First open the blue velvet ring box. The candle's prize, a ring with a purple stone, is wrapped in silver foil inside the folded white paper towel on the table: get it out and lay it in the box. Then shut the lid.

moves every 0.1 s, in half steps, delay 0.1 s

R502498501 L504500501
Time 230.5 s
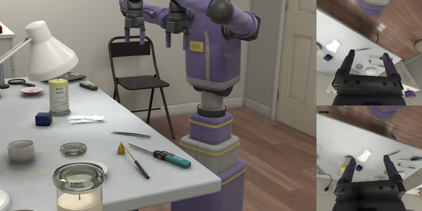C516 R478570707500600500577500436068e471539760 L519569672500600500577500436068e553530629

R498498499501496502500 L499500498502496501500
R490500494501488504500 L495500495507490504500
R478502488502478506500 L487500491513484509500
R465502481504470507500e490490480 L480500487518476513500
R456502477505460509500e488490474 L475502484526468518500
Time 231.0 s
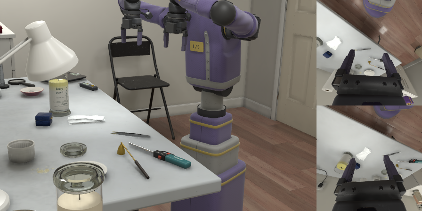C516 R473571704496600502586504448068e470537758 L515569670494599509584510446068e556533626

R446502472505452511500 L469504480531462520500
R439502469506448513500 L465504479533460522500
R437502468506446513500 L462502477535460519500
R437504470506446515500 L464502477537460519500
R437504470508446514500 L464502477538460516500
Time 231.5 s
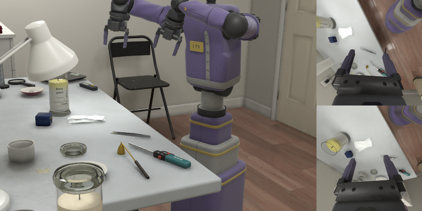C516 R455572696485599503599515495068e467534750 L505570664468589533592537489068e566543620

R437504468510446514500 L464502477541462513500
R437504468510446514500 L464504477543466513500
R437506468512446513500 L464506477545468512500
R437506468514446513500e495484454 L466504476547468512500
R439506468515448515500 L466504476548470509500
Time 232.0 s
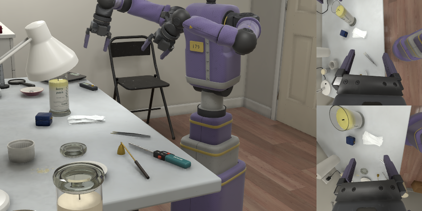C516 R437574687473596503586522547068e465531740 L494572657445565552583541537068e573556618

R439506468515448516500 L466504476548474509500
R437508468516448514500 L469506478551478510500
R437508468518448513500 L471506479553482512500
R437508468521448515500 L471506479553484512500
R439510469521450517500 L474506480553488512500
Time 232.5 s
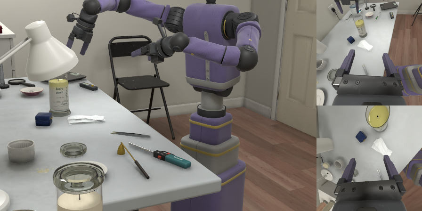C516 R419577678460592503550519585068e464531727 L484574650429530563570521569068e574570622

R441512469522452519500 L479506483547492512500
R442512471522454519500 L482504487540492509500
R449510475521460517500 L488502489531494508500
R459508479519466515500 L494502493521496507500
R470504483514474513500 L499500496509498504500
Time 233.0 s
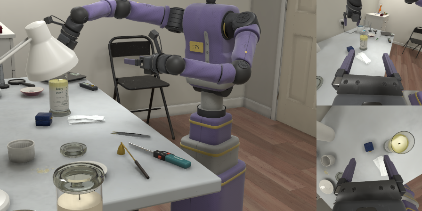C516 R403581670446584502510504599068e465537713 L479575646423501564564501577068e570581628

R483502490509484508500
R495500495504492505500
R502498499 L503498503500500500500
hold
L504498501
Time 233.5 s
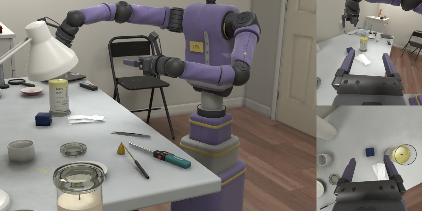C516 R399582668443582502502500600068e466539709 L479575646423500564564500577068e570582629

hold
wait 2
L505496503
R507498504 L507496502
hold
hold
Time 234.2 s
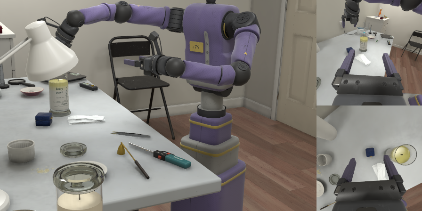C516 R399582668443582502503500600068e466539709 L479575646423500564564500577068e571582628

hold
R507502502500498500500 L503500503
R507512502e500524492 L502510501e493514504
R507524502e496540495 L504522501e491532505
R507534502e495552495 L504534501e491546505
R505542503e495558495 L502542501e490552507
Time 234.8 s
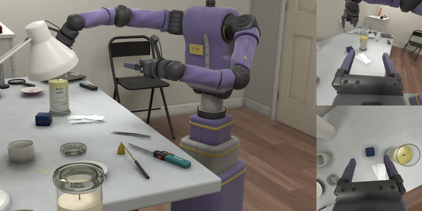C516 R399587668443582501502500600068e465546710 L479580646423500564564500577068e570588629

R505552505e495564495 L502550501e490556509
R507544504e495558495 L504546501e491552505
R507540502e496554495 L504540501e492548502
R507536502500500500500e496550493 L504536501e492544500
R507538502e496548493 L502536501e492544500
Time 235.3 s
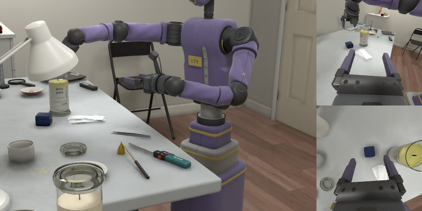C516 R399600668443582501502500600068e462561712 L479593646423500564564500577068e570603630

R507538502e496550493 L502538501e492546500
R505536503e496550493 L504538501e492546500
R505536503e496548493 L504538501e494544500
R505536503e496546493 L502534501e491542498
R505536503e496548493 L502534501502500499500e491544498
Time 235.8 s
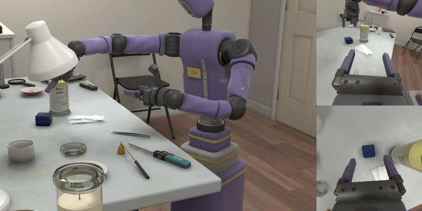C516 R399611668443582501502500600068e460574713 L479604646423500564564500577068e569615630

R504538501e496552493 L504538501e492546500
R504538501e495550491 L504538501e494544500
R505534503e496548493 L502536501e493542498
R505532503e494548493 L502534501e491542498
R505534503e496550493 L504534501e491544498
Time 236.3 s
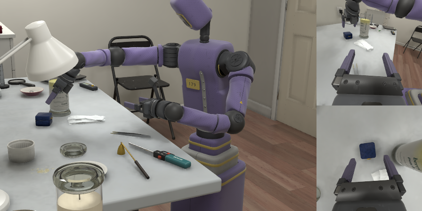C516 R399622668443582501502500600068e458587715 L479615646423500564564499577068e569628630

R504532501e496550493 L504532501e491544498
R504524501e495546491 L502524501498500501500e491542496
R505514503e496536493 L502514501e491530496
R505502503e499518490
L505498503501500502500
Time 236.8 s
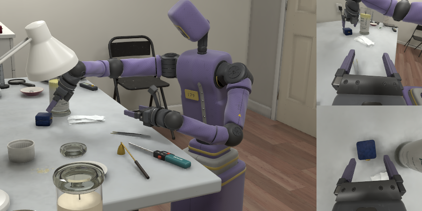C516 R399627668443582501502500600068e457597715 L479621646423501564564500577068e568637629

hold
hold
L502500499
R502500499
R488504495501498502500
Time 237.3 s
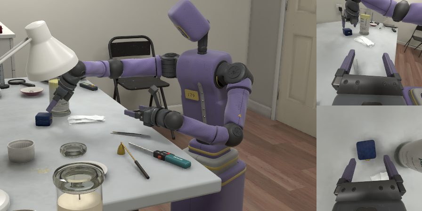C516 R399628668443582501502500600068e457597715 L479621646423500564564500577068e568637629

R477512492
R476522494
R479526498
R484526501
R490520501499498502500
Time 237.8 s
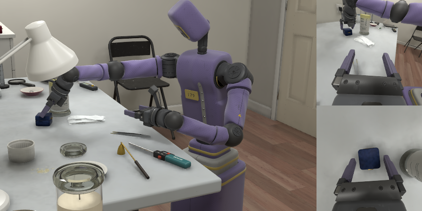C516 R392634667443582501501499600068e459598707 L479621646423500564564500577068e568637629

R498510501
hold
hold
R507498502500500500479
hold
hold
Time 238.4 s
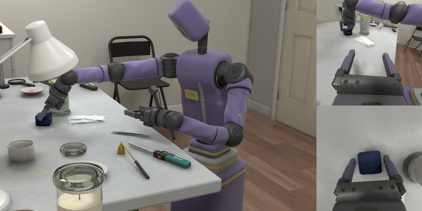C516 R391635666442582500500500600065e459599706 L479621646423500564564500577068e568637629

hold
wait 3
R505498505500500500490
hold
hold
R507498502
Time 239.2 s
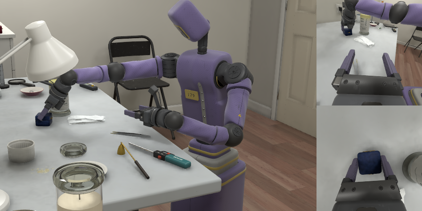C516 R391635666442582500500500600054e459599706 L479621646423500564564500577068e568637629

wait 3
R509494502 L500498500
R516478499 L485494492
R527460499 L470490483
R544440494500498500500 L467490480
R561428487500492500500 L472490483
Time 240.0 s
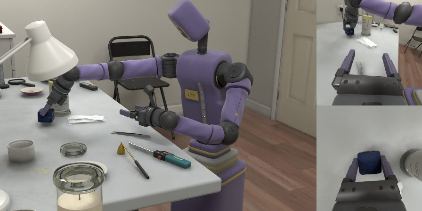C516 R396627665442582500499500600054e458597710 L473620643424500565565500576068e562635629

R582442481500480500500 L485494492
R599462476499468498500 L498496499
R607478474499460498500 L502498501499500498500
R608486471499458498500
R608488469501458498500
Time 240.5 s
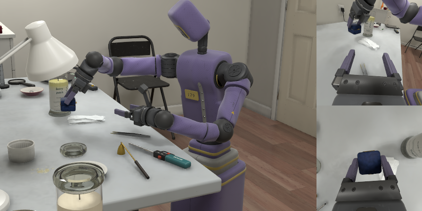C516 R422617659444581482470500595054e457596720 L471619642424500565565500576068e559633629

R610488471501456498500
R610488471499456498500
R610490471499456498500e501494487 L504498501
R606490472501458498500
R597488475499462498500
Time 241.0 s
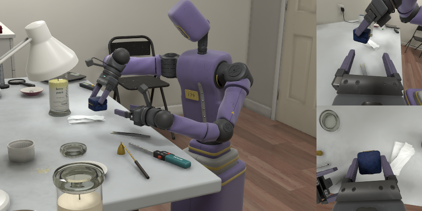C516 R451615651456582463435500576054e457595719 L471619642424500565565500576068e559633629

R574492481499470498500
R549494488500480500500
R525496493500490500500
hold
R504498501
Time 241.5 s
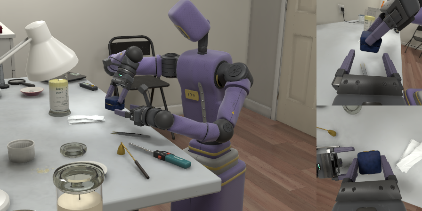C516 R462613648463582456424500565054e457594716 L471619642424500565565500576068e559633629

hold
L501498502
L491498511501500502500
L481496520
L472496527
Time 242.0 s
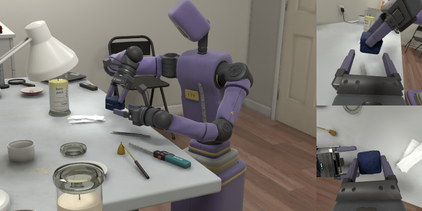C516 R462613648463582456424500565054e457594716 L468619644424500565565500576068e557633630

L471498529498498501500
L476498526
L482498518
L493498510
L501498504
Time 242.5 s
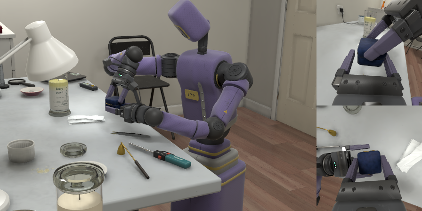C516 R462613648463582456424500565054e457594716 L462619650423500564564501577068e552632632

hold
L504498501500500500478
L502498501
hold
hold
hold
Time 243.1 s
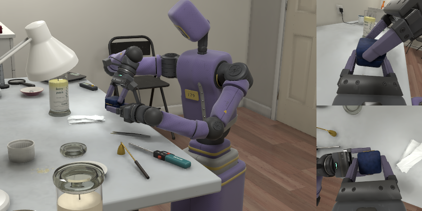C516 R462613647463581456424500565054e457594716 L462619650424500564564500576054e552632632

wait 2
R504500501501500498500 L502498499499500502500
R504498501503500497500 L501500498495500505500
R504498501505500496500 L501500498489500512500
R505496503507498494500 L501502498484498515500
R505496503508498491500 L499502496478498519500
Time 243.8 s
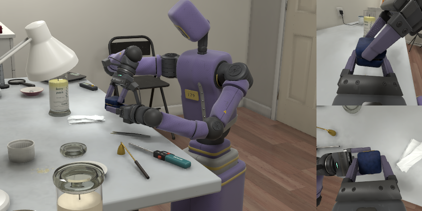C516 R462613647465584458424500565054e457594714 L462620650423500564564511576054e551633633

R504496501510500491500 L498504494475500522500
R504496501512500490500 L498504494474500524500
R505496503512498490500 L498504494474498524500
R505496503510500491500 L498504494473498522500
R504496501512500490500 L498502492473500522500
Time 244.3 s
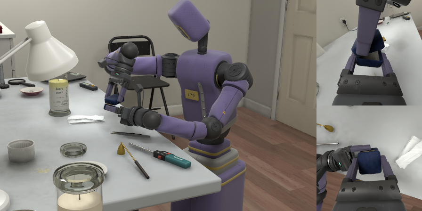C516 R461613647472590467424500565054e458592711 L460622648424500564558543569054e550633634

R504496501512500490500 L498502492473500522500
R504496501512500490500e503488489 L498502492473498522500
R505496503512498490500 L496502493473498522500
R502496501510500491500e504488486 L496500493473498522500
R504496501510500491500 L495500491475498522500
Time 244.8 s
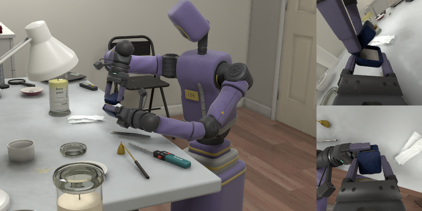C516 R461612647480595476424500564054e459589708 L459623646424500564545571554054e548633635

R504494501512500490500e506482486 L495500491475500522500
R504496501512500490500 L495500491473498522500
R505496503510500491500 L498500492475498522500
R505496503509500493500e506488484 L498498492480498516500
R505496503507500494514 L498498494487498512500
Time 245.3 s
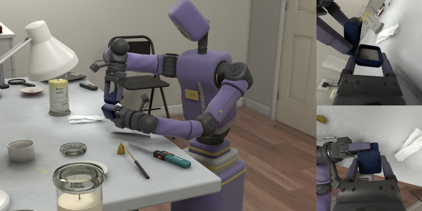C516 R461612646487598484424500565054e460586705 L457623645424500565529589535054e545631636

R505496503505500496500 L501498496493498506500
L501498498
hold
hold
hold
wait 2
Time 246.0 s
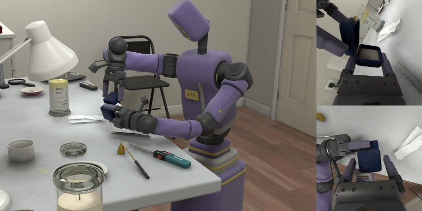C516 R461611646489598487424500565068e460585705 L457623644423500564527591533054e545630636

R505498503
R507498502
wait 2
R502498501
R502494501
R503480503e504480499 L505496503e494496500
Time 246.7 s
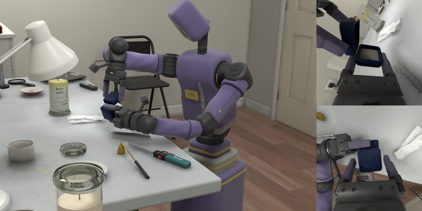C516 R461611647489598487424500565068e460585705 L457623644423500564527591533054e545630636

R502466508e507466502 L507496502498500501500e499494496
R492462523503510497500e506464513
R479466537506520492500e504466522
R469480546507526490500e501476525
R464494550509530489466e499486527 L505498503501500498500
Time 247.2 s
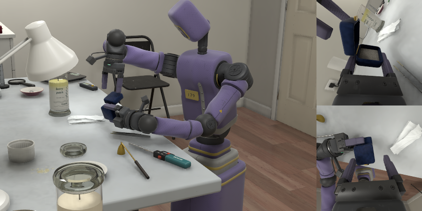C516 R458603652492599491431501572068e461576711 L457623644423500564527591532054e545630636

R461510553509532489500e496496522 L505496503505500495500
R462522550510530491500 L505494503510500493500
R465544545507530494500 L508494506519500486500
R468566540505530496500 L510494507526500480500
R471580537504528499500 L510492507530500475500
